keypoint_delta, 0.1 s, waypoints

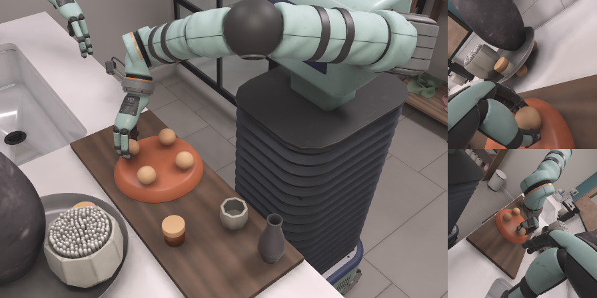R -318 499 893, 0 100 0, 55 0 -83, 81, tips 13 -10 103, 18 89 104, 3 90 105. L -192 629 689, 0 100 0, 22 1 97, 30, tips 13 -18 104, 18 -61 105, 3 -60 105. Base. Camera 696, 0 68 74, 100 0 0

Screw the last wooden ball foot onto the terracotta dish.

R501500500498500499499500500t500500500 L500504500496501484503501514t502483496i500511498m500504499 B501499500
